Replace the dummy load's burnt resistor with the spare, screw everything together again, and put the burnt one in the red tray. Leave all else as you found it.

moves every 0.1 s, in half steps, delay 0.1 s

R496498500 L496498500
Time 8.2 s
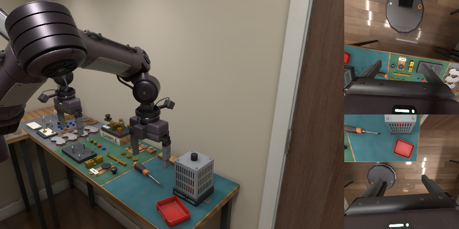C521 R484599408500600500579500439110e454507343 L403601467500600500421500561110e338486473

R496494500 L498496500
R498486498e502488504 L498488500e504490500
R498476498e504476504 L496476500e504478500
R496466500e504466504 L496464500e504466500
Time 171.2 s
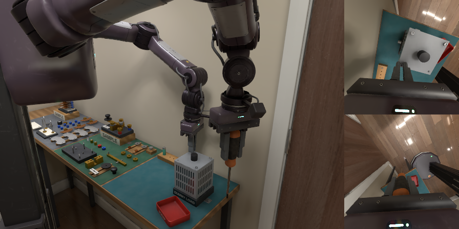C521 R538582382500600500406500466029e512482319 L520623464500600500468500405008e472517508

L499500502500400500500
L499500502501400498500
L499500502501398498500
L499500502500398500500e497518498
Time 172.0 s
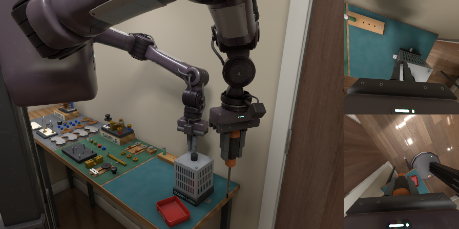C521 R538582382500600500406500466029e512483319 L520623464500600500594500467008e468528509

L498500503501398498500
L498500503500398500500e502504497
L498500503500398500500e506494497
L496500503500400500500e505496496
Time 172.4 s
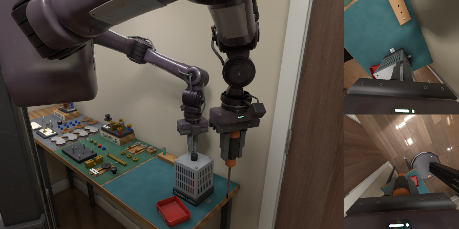C521 R538582382500600500406500466029e512483319 L520623464500600500590500543008e467530509

L496500503500398500500
L496498503500398500500e505500496
L496496503500398500500e511488497
L496496503502398501500e506494497
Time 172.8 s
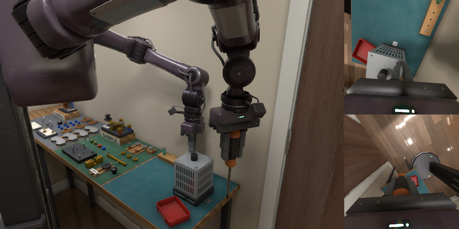C521 R538582382500600500406500466029e512483319 L520623464500600500533500594008e467529510

L496494503500400500500e505498496
L497494501500400500500e502498497
L497494501500406500500
L496498500500442500500
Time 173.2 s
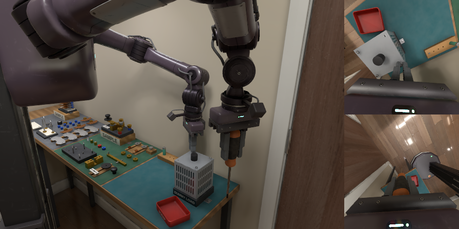C521 R538582382500600500406500466029e512482319 L520622465500600500459500591008e466530509

L496500500500480500500
L497498501
L497498501
L497496501
L496480503
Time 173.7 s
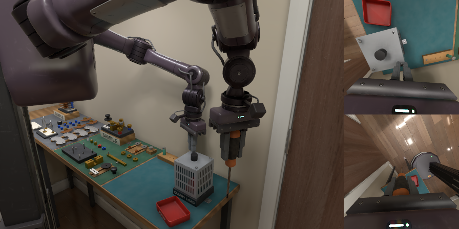C521 R538582382500600500406500466029e512483319 L520622465500600500451500587008e466531509

L494468510e504474514
L487484527501496498500e496470523
L480510548502490497500e479486530
L472536567502488497500
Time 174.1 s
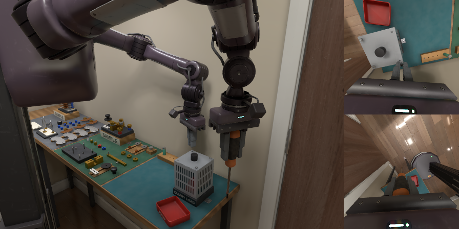C521 R538582382500600500406500466029e512483319 L519618469501600501449499586008e464526515

L466554577502486497500
L467562580503486495500
L468566578503486495500
L472568576503488495500
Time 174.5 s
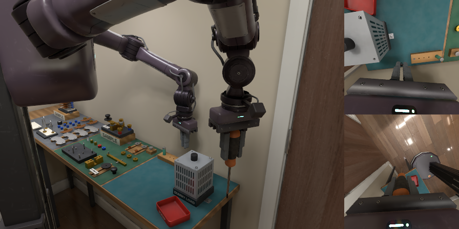C521 R538582382500600500406500466029e512483319 L512631485503600503440499580008e453530522

L473570570503488495500
L475570562502488497500
L478566552502492497500
L486552529502496497500
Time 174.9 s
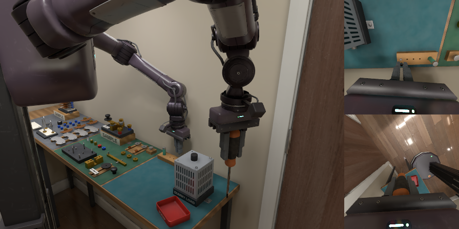C521 R538582382500600500406500466029e512483319 L507647501506600505433500574008e446535523

L494536510501498498500
L497518501
hold
hold
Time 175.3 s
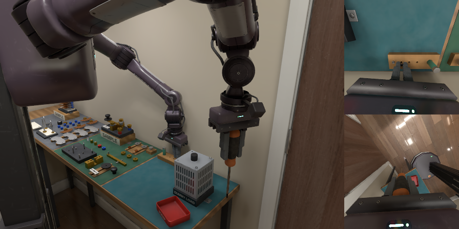C521 R538582382500600500406500466029e512483319 L506654503507600506432500574008e446538521

hold
hold
hold
L501498498
hold
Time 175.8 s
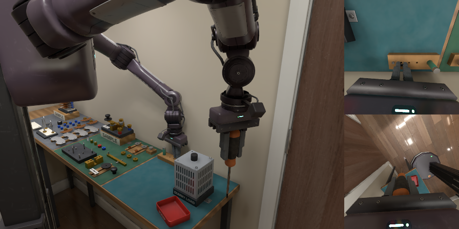C521 R538582382500600500406500466029e512483319 L506654503507600506432500574008e446538521

hold
hold
L497500498
L497502498
L498504499
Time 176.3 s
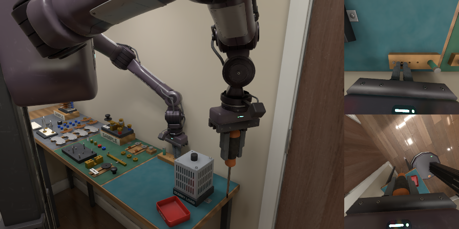C521 R538582382500600500406500466029e512483319 L506654503507600506432500574008e447538521

L497504501
L497504501
L500504500
hold
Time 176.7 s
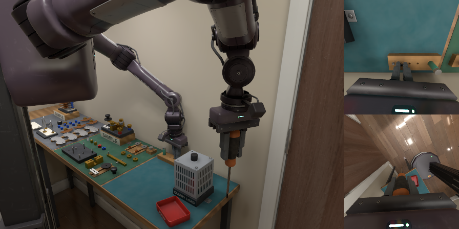C521 R538582382500600500406500466029e512483319 L506655503506600506432500574008e447538521

hold
hold
L497502501
L497506501500500500510
L497504498500500500506
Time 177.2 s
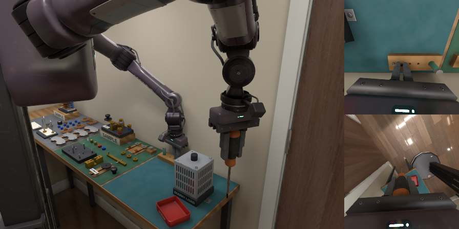C521 R538582382500600500406500466029e512483319 L506656503507600506432500574008e447539520

hold
hold
L497496501
L500476496500500500504
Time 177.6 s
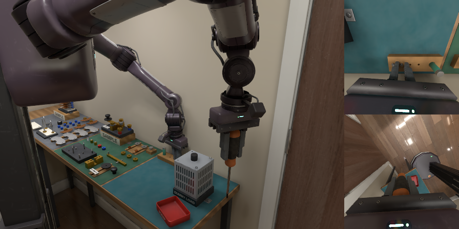C521 R538582382500600500406500466029e512483319 L506656503506600506432500574014e447539520

L507452488
L517434469e518476505
L525426450499500502500
L531422440498500503500
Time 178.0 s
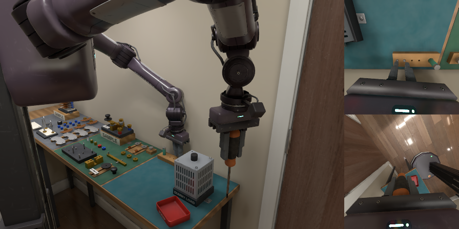C521 R538581382500600500406500466029e512483319 L509645498506600506432500574018e449534522

L534426434498504503500
L531438440498522503500
L525450450500546504500
L519462462503572504500e543472480
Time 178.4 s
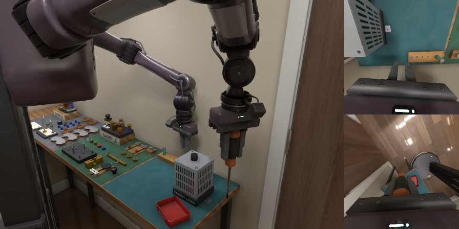C521 R538582382500600500406500466029e512483319 L517630485504600504442499581018e457530518

L514470471503590504500e538468485
L512474475503598504500e535470483
L512474475503602504500
L513476473503602504500
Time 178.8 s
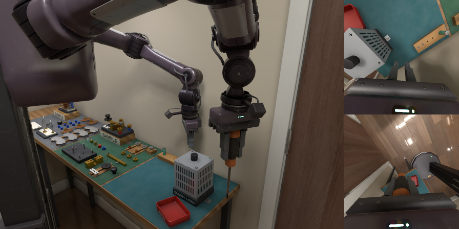C521 R538581382500600500406500466029e512482319 L520624478504600503508497600018e464523516

L513476473503600504500
L513476473503600504500e534468476
L513478473503602504500e532466475
L512478475503602504500e532468472
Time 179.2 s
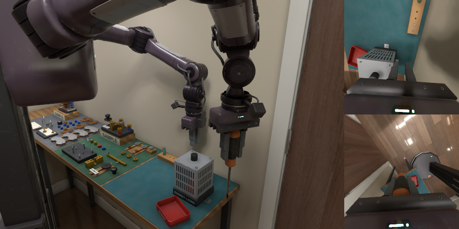C521 R538582382500600500406500466029e512483319 L524619472503600502576496565018e471516511

L512480475503602504500e531470469
L512480475501602503500e528470470
L511482476501600503500e526470469
L511484476501600503500
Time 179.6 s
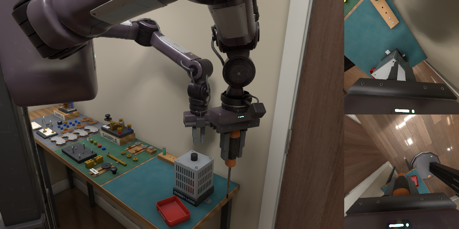C521 R538582382500600500406500466029e512483319 L527615466502600502600498492018e476509505

L511486476501602503500
L510486478500602500500
L510488478500602500500
L509492480501602503500e521472459
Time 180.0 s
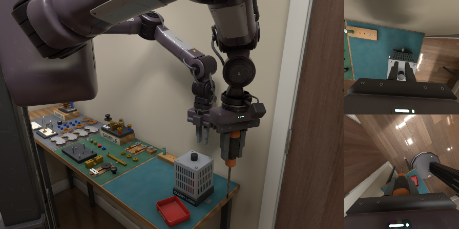C521 R538582382500600500406500466029e512483319 L530612460502600501565500424018e480503499

L509492480501602503500e521472459
L508494482500602500500
L507496483500600500500e511490472
L506500485499600502500e509506480
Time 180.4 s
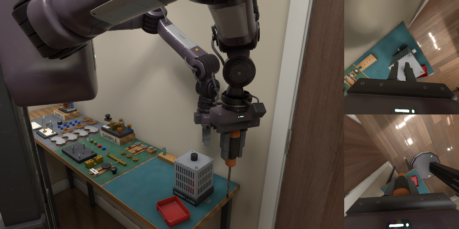C521 R538582382500600500406500466029e512483319 L533611456501600501491501400018e483498492

L508502486499602502500e510512483
L504504489500602500500e507512479
L502506488500602500500e508510482
L501512489500602500500e507516483
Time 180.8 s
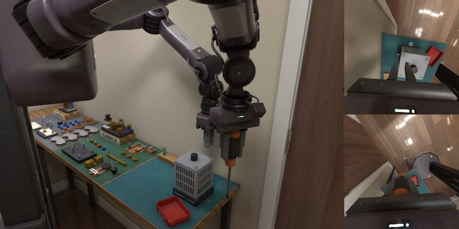C521 R538581382500600500406500466029e512482319 L535612452500600501424501436018e485499489

L502514492500602500500e504520484
L501514494499602502500e507520483
L500516496499598502500e507514479
L499518497500586500500e506508476
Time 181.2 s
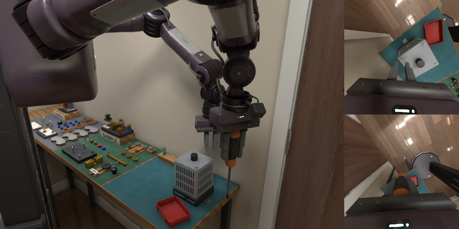C521 R538582382500600500406500466029e512483319 L536615450500600500400500508018e486502486

L498516499501572498500e508502477
L497512501500554500500e506500481
L497506501500534500500e504500484
L497500501500516500500
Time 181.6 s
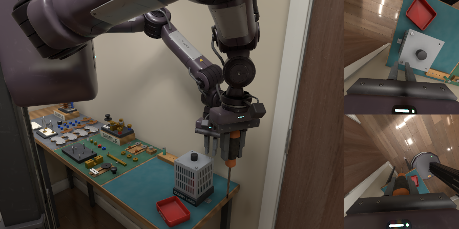C521 R538582382500600500406500466029e511483319 L536619450500600500416499555018e487502482

hold
hold
hold
hold
hold
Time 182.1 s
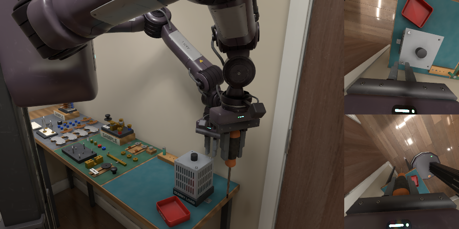C521 R538582382500600500406500466029e512483319 L536619450500600500419499558018e487501482

L495498502
hold
hold
L496498503
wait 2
L496508503
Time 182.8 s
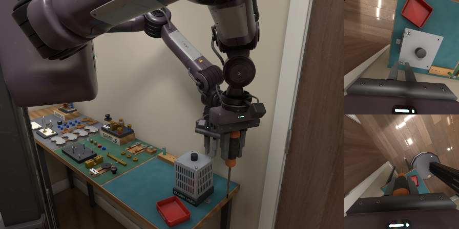C521 R538582382500600500406500466029e512483319 L536619450500600500418499558018e487501482

L496516503
L496518500
L497514501
hold
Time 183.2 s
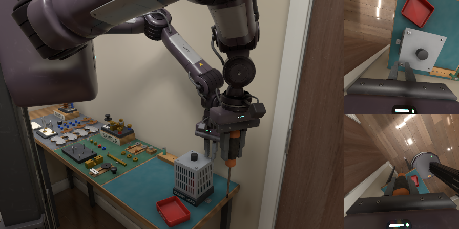C521 R538582382500600500406500466029e512483319 L536623450500600500418499558018e487504481

L495502502498502499500
L495500502498502499482
hold
hold
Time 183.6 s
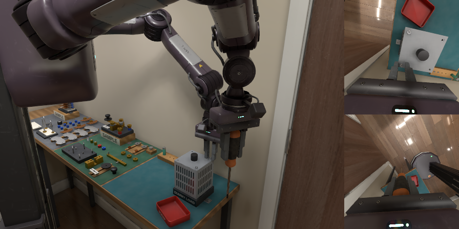C521 R538582382500600500406500466029e512483319 L536623450500600500419500559018e487504482

hold
hold
hold
L496498503500492500500
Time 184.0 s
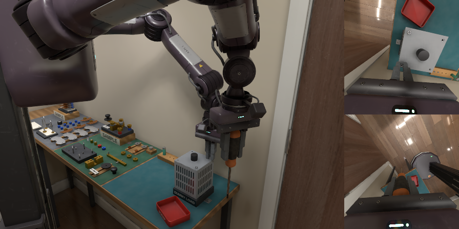C521 R538582382500600500406500466029e512483319 L536623450500600500419500559008e487504482

L497498501500456500500
L497498501500418500500
L497498501500402500500
L497498501500398500500
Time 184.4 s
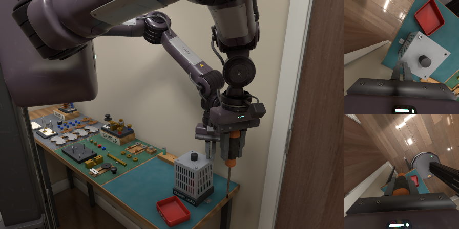C521 R538582382500600500406500466029e512483319 L536623450500600500401500510008e486509484

L497498501500398500500
L496498503501400498500
L496498503501398498500
L496498503498398499500
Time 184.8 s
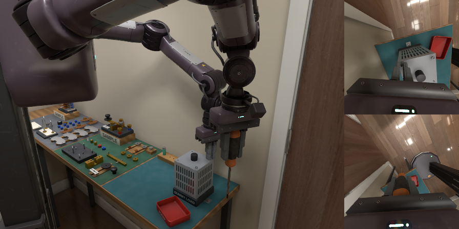C521 R538582382500600500406500466029e512483319 L536623450500600500423500437008e484515487

L497498501498398499500
L497498501500400500500
L497498501500400500500
L497498501500398500500
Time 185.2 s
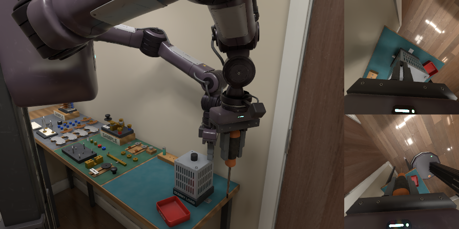C521 R538582382500600500406500466029e512483319 L536623450500600500490500401008e482521489

L497498501500398500500
L496498503500398500500
L496498503501398498500
L496498503501400498500
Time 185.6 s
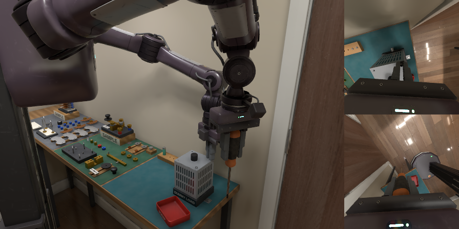C521 R538582382500600500406500466029e512483319 L536623450500600500564500423008e479527490

L496498503500400500500
L496498503500400500500
L497498501500398500500
L497498501500398500500
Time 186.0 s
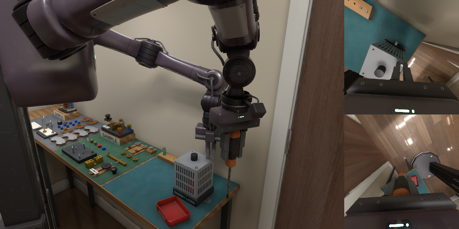C521 R538582382500600500406500466029e512483319 L536623450500600500599500490008e477532489

L496498503500398500500
L496498503500400500500
L496498503501400498500
L496498503501398498500e495510493
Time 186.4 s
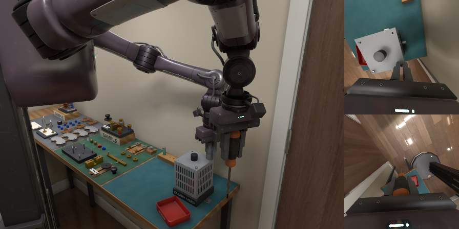C521 R538582382500600500406500466029e512483319 L536623450500600500578500563008e475537489

L496496503500398500500
L496496503500400500500
L496494503500398500500
L497492501498398499500
